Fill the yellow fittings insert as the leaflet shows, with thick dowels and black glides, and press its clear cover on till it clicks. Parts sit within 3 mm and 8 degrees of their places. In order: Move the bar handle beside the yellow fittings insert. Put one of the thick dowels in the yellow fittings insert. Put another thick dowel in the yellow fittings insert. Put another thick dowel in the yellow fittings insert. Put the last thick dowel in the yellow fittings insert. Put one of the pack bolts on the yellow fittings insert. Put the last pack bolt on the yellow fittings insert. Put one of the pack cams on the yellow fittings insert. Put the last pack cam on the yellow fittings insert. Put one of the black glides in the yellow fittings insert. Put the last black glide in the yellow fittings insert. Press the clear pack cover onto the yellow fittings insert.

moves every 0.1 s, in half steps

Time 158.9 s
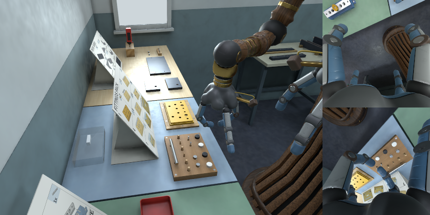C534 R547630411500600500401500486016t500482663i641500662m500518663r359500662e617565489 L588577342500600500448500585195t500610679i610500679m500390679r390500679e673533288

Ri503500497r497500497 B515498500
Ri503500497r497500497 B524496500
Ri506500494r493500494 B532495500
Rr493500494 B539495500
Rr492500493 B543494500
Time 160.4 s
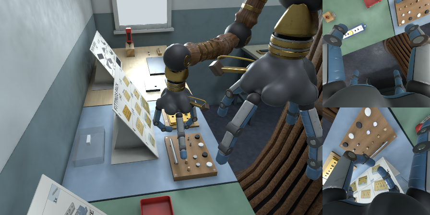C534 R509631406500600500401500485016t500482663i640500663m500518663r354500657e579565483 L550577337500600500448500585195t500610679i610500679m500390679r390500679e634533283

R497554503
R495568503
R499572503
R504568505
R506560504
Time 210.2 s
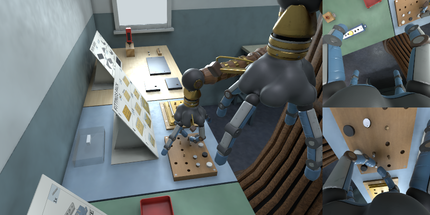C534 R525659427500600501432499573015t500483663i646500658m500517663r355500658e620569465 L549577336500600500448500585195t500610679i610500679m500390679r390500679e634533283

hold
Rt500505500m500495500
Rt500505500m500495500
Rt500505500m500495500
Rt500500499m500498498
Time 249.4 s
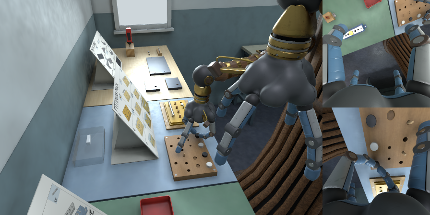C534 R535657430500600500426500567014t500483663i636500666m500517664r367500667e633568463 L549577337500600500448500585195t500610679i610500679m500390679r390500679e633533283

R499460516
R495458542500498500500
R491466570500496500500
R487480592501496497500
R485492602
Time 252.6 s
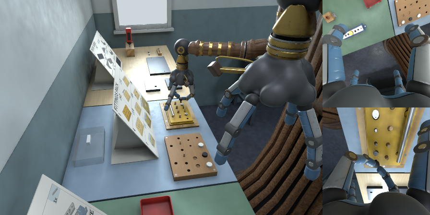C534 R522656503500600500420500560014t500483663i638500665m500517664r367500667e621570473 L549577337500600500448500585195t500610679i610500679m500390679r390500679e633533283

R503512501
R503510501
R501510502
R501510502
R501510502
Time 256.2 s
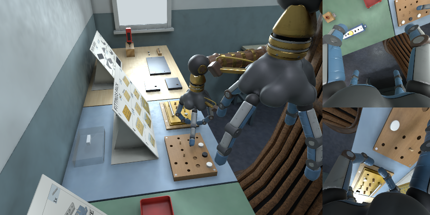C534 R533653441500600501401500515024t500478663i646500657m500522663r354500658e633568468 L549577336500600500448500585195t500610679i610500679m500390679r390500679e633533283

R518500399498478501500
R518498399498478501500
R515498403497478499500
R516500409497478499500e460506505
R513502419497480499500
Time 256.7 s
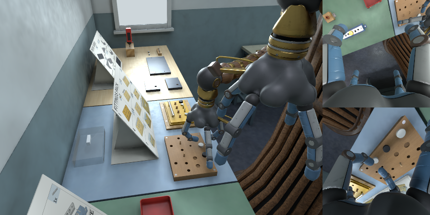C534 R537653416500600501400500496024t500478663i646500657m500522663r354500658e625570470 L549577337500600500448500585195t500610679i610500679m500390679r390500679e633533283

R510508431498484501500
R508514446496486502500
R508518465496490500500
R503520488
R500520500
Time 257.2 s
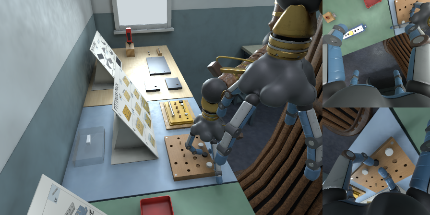C534 R539658403500600500401500486024t500478663i646500657m500522663r354500658e616571472 L549577337500600500448500585195t500610679i610500679m500390679r390500679e633533283

R501516502
R502508504
R502502504
hold
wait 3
R500498504
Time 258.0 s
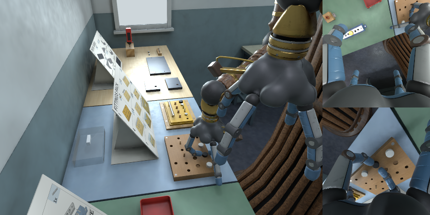C534 R539660403500600500401500486024t500478663i646500657m500522663r354500658e616571472 L549577337500600500447500585195t500610679i610500679m500390679r390500679e633533283

hold
hold
hold
Rt500506499m500495500
R503500503
Rt500505500m500495500
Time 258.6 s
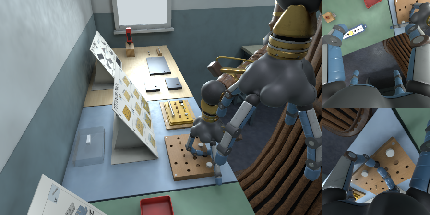C534 R539660404500600500401500486015t500484663i646500657m500518663r354500658e616571472 L549577337500600500448500585195t500610679i610500679m500390679r390500679e633533283

Rt500505500m500495500
Rt500501500m500499500
Rt500501498i496500504m500497497r504500503
Ri494500505r507500506
R501500502i492500506r508500506
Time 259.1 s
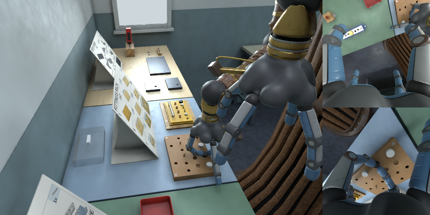C534 R539660404500600500401500486014t500484663i641500661m500517663r359500662e617571472 L549577337500600500448500585195t500610679i610500679m500390679r390500679e633533283

Ri495500504r507500505
Ri494500505m500498499r506500504
hold
hold
R501494502t500502499i499500500r502500502
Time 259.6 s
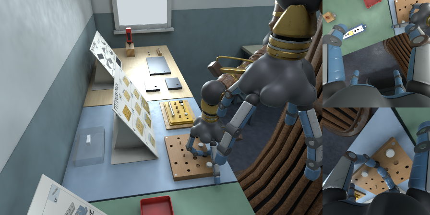C534 R539660404500600500401500486014t500484663i634500667m500518663r366500666e617571472 L549577337500600500448500585195t500610679i610500679m500390679r390500679e633533283

R501486502
R502476504i499500500
R502466504
R499464518500494500500
R494468549500482500500
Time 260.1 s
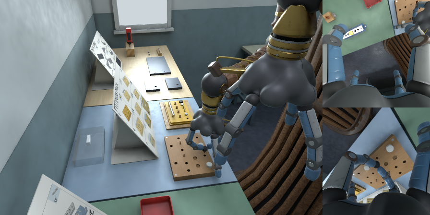C534 R539652406500600499402500482014t500484663i633500667m500518663r367500668e619570471 L549577336500600500448500585195t500610679i610500679m500390679r390500679e633533283

R489476576500472500500
R488484594502468499500
R487492601502466499500
R485494602503464501500
R482496601503464501500e517498499
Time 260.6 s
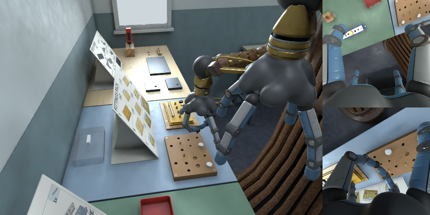C534 R534649432500600499413499451014t500484663i633500667m500518663r367500668e631569471 L549577337500600501447500585195t500610679i610500679m500390679r390500679e633533283

R483496602503466501500
R484496600502468499500
R486496594502468499500
R486498585503470501500
R490500575503474501500
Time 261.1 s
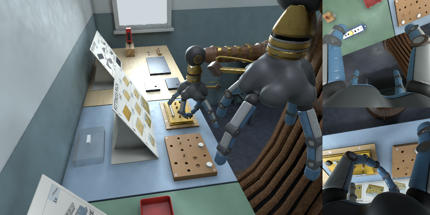C534 R530648457500600499432499427014t500484663i633500667m500518663r367500668e633569472 L549577337500600501447500585195t500610679i610500679m500390679r390500679e633533283

R493506561502480499500
R493512547502484499500
R494516531503490501500
R500518513
R503512505
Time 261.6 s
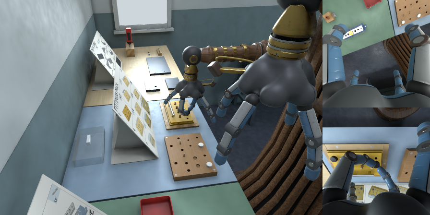C534 R528652466500600500440500420014t500484663i633500667m500518663r367500668e632569474 L549577337500600500448500585195t500610679i610500679m500390679r390500679e633533283

R502504504500500500500
R501500502
hold
hold
R501510502
R503518501
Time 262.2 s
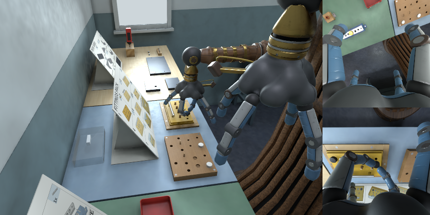C534 R528653466500600500440500420014t500484663i633500667m500518663r367500668e632569474 L549577337500600500448500585195t500610679i610500679m500390679r390500679e633533283

R502518504
R502514504
R501512502
R501510502
R501510502
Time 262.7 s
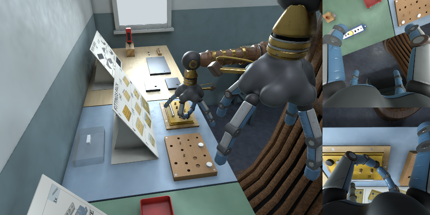C534 R528657466500600500440500420014t500484663i633500667m500518663r367500668e631569474 L549577337500600500448500585195t500610679i610500679m500390679r390500679e633533283

R503510501
R503510501
R501508502
R501504502
hold
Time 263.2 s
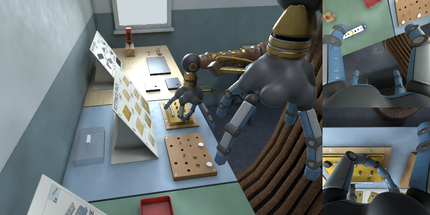C534 R528660466500600500440500420014t500484663i633500667m500518663r367500668e630569474 L549577337500600500448500585195t500610679i610500679m500390679r390500679e633533283

hold
R502500504
hold
hold
Rt500501499m500499499
Rt500500499m500499500
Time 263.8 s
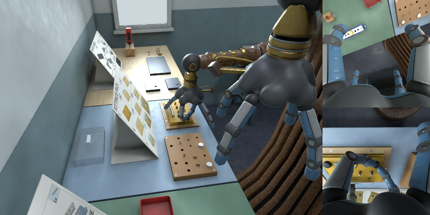C534 R529660466500600500440500420014t500484663i633500667m500518663r367500668e631569474 L549577337500600500448500585195t500610679i610500679m500390679r390500679e633533283

Rt500499500m500501500
Rt500498500m500502500
Rt500497500m500503500
Rt500497500i506500496m500502500r494500496
Ri509500493r491500493
Ri510500493r490500492
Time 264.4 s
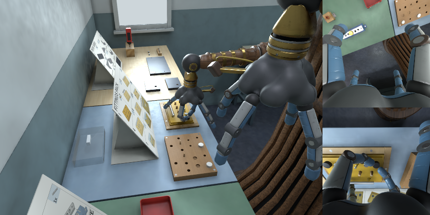C534 R529660466500600500440500420020t500480663i638500664m500520663r362500665e631569474 L549577337500600500448500585195t500610679i610500679m500390679r390500679e633533283

R501498502i507500494r493500494
R501496502i504500497r495500496
R501492502i502500498
R501486502r499500499
R496472500500502500500
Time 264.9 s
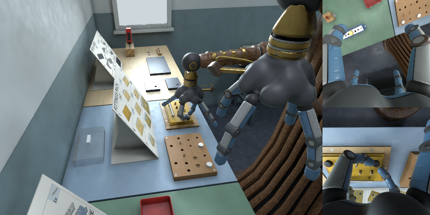C534 R528658466500600500440500420021t500480663i645500658m500520663r354500658e631569474 L549577337500600500448500585195t500610679i610500679m500390679r390500679e633533283

R487456495498506501500
R473440490499510503500r497500497
R458428486498512501500
R449420484498514501500
R442416480498516501500
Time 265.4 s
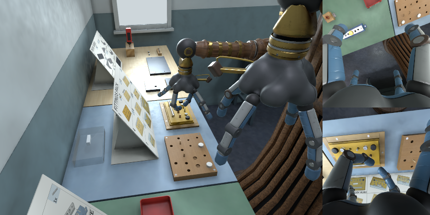C534 R519641462498600500432498426021t500480663i646500658m500520663r357500660e624570475 L549577337500600500447500585195t500610679i610500679m500390679r390500679e633533283

R440414479496516502500
R440416479497514503500
R437418478499514503500
R436420476498516501500r496500496
R431422474496514502500
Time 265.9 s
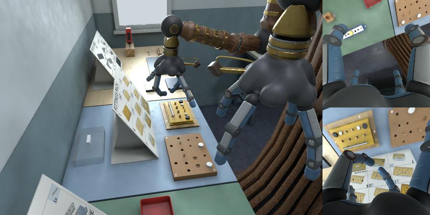C534 R502618455495600499422496438021t500480663i646500658m500520663r357500660e604571478 L549577337500600500448500585195t500610679i610500679m500390679r390500679e634533283

R427428474496514502500
R424434473497516503500
R420440471497516503500r495500496e397476514
R416446470497514503500
R411452470497514503500r497500497
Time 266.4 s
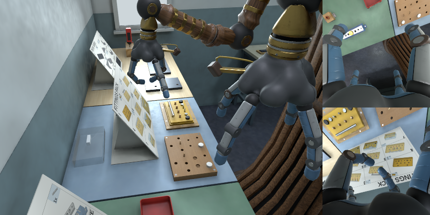C534 R480601446493600498414493450021t500480663i646500658m500520663r354500658e577565481 L549577337500600500448500585195t500610679i610500679m500390679r390500679e634533283

R410462467497514503500
R407470466497514503500r501500501
R405478465497516503500
R405484465495516504500
R403490465496514506500
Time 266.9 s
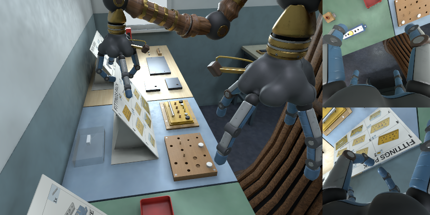C534 R453593436491600498407491464021t500480663i646500658m500520663r354500658e552553478 L549577337500600500448500585195t500610679i610500679m500390679r390500679e634533283

R402496464498514505500
R406500464498514505500
R411504468496514506500
R421508472496512506500
R432512476498510505500
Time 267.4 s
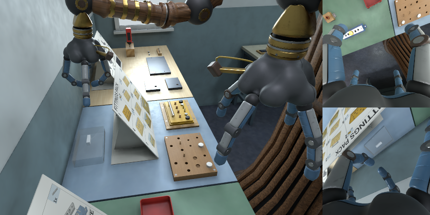C534 R430594426489599498404489475021t500480663i646500658m500520663r354500658e531535468 L549577337500600500448500585195t500610679i610500679m500390679r390500679e634533283

R448518482498508505500
R465526490498508505500
R481526498
R496520500
R503512503
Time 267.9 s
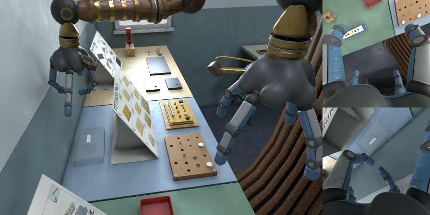C534 R418600422487599498402487482021t500480663i646500658m500520663r354500658e525526463 L549577337500600500448500585195t500610679i610500679m500390679r390500679e634533283

R504504505499500503500
hold
hold
hold
R503502503 L501502502
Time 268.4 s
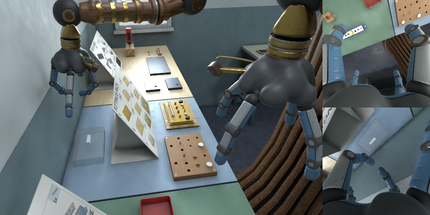C534 R418600422486599498403486482021t500480663i646500658m500520663r354500658e525527463 L549577337500600500447500585195t500610679i610500679m500390679r390500679e634533283

R503510503e490498498 L502510504e494510501
R503520503e490510498 L503520503e494522501
R502532504e492522497 L503530503e494534501
R503540501e493528494 L501540502e496540500
R503550501e492530493 L501550502e497544503
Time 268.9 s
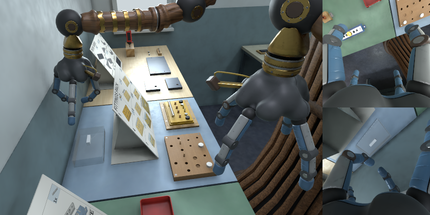C534 R418610422486599498403486482021t500480663i646500658m500520663r354500658e525533463 L549586337500600500447500585195t500610679i610500679m500390679r390500679e634540283

R503548501e492530493 L501550502e497542503
R503540501e493530494 L503542503e496540500
R503536503e493532494 L503536503e494540501
R503538503e493532494 L503538503e494540501
R503540503e493530494 L501540502e494540501
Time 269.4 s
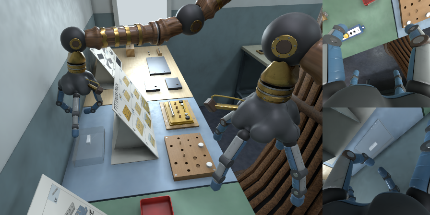C534 R418622422486599498403486482021t500480663i646500658m500520663r354500658e525544463 L549598337500600500448500585195t500610679i610500679m500390679r390500679e635552283

R502536504e493528494 L501538502e494540501
R502536504e493528494 L501536502e494540501
R503538501e493530494 L502538504e494540501
R503538501e493530494 L502538504e494540501
R503536503e493530494 L503536501e493538499
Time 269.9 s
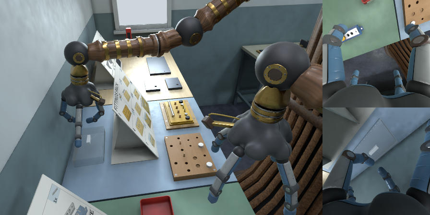C534 R418633422486599498403486482021t500480663i646500658m500520663r354500658e525555463 L549609337500600500448500585195t500610679i610500679m500390679r390500679e634563283

R503536503e493530494 L503536501e496538500
R503536503e493530494 L501538502e494540501
R501538502e493530494 L502540504e494540501
R501538502e493530494 L502538504e493540499
R503530501e494532496 L501530502e491538500
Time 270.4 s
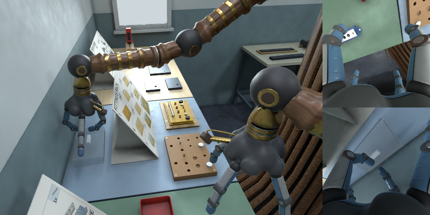C534 R418644422486599498403486482021t500480663i646500658m500520663r354500658e525567463 L549620337500600500448500585195t500610679i610500679m500390679r390500679e634574283

R503518503e495526498 L503520501e490530498
R503508503
hold
hold
hold
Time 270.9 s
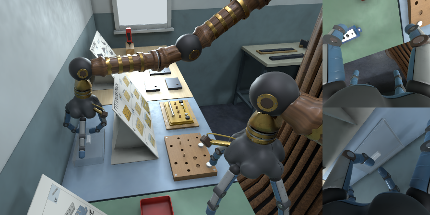C534 R418645422486599498403486482021t500480663i646500658m500520663r354500658e525571463 L549622337500600500448500585195t500610679i610500679m500390679r390500679e634578282

hold
R503514503499500498500 L501500502
R506528504500498496500
R506536504500498496500
R504538505501498497500
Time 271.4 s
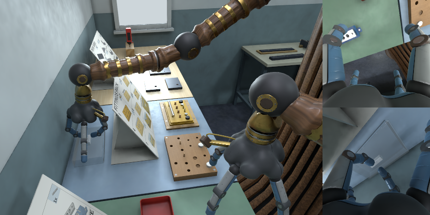C534 R419652422489599498402489481021t500480663i646500658m500520663r354500658e524569462 L549622337500600500448500585195t500610679i610500679m500390679r390500679e634578282

R503534505
R502522504500500500500
R505512502
hold
R503498503
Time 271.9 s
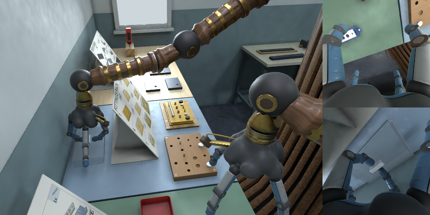C534 R419657422490599498402490481021t500480663i646500658m500520663r354500658e523567460 L549622337500600500448500585195t500610679i610500679m500390679r390500679e634578283

hold
Rt500503500m500497500
Rt500505500m500495500
Rt500505500m500495500
R503496503500502500500t500505500m500495500
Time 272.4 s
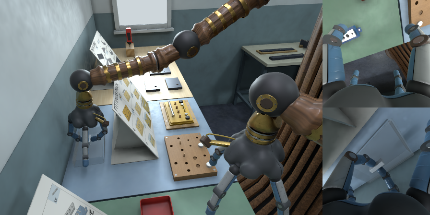C534 R419657422490599498402490481012t500485663i646500658m500516663r354500658e523567460 L549622337500600500448500585195t500610679i610500679m500390679r390500679e634578283

Rt500505500m500500499
Rt500502498m500496497
Rt500504495i495500505m500490492r504500503
Rt500507493i492500506m500484488r507500506
R503496501t500508493i492500506m500485489r508500506
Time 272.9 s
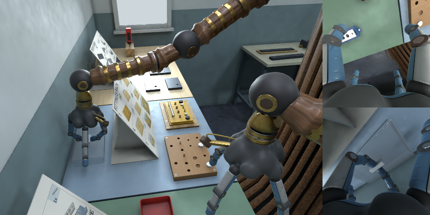C534 R419657422490599498402490482009t500486662i639500663m500515662r359500662e523567460 L549622337500600500448500585195t500610679i610500679m500390679r390500679e634578283

R503488501i492500506m500486490r508500506
R503480503i492500505r508500506
R503474503i492500505m500487491r508500505
R505472502t500509494i492500505r508500505
R503480503i492500505r508500505
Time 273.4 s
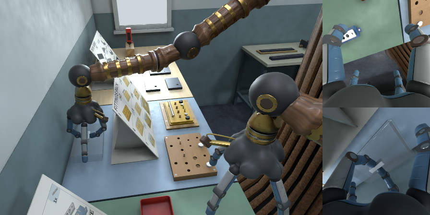C534 R419652422490599498402489482008t500486662i628500670m500514662r372500670e523568461 L549622337500600500448500585195t500610679i610500679m500390679r390500679e634578283

Ri492500505r508500505
R502496504i491500504r509500505
Rt500509493i491500504
hold
Rr504500502
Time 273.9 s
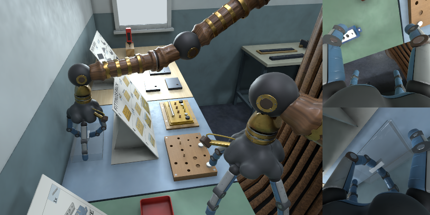C534 R419651422490599498402490482008t500486662i616500676m500514662r381500676e523568461 L549622337500600500448500585195t500610679i610500679m500390679r390500679e634578283

R505496502
hold
hold
hold
R503472501
R503446501
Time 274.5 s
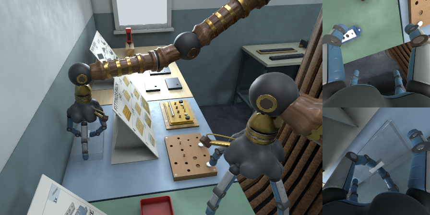C534 R419649422490599498402490482008t500486662i616500677m500514662r384500677e524569462 L549622337500600500448500585195t500610679i610500679m500390679r390500679e634578283

R503424503
R503410503499500498500
R503396501
R503390501
R501388502m500488492
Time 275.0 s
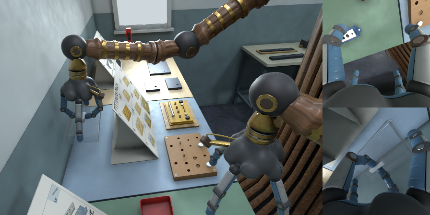C534 R419624422489599498402489482008t500486662i616500677m500514662r384500677e523568464 L549622337500600500447500585195t500610679i610500679m500390679r390500679e634578283

R501388502501502497500
R503388503
R506386504e469452499
R512388508501500497500
R516394510500500496500
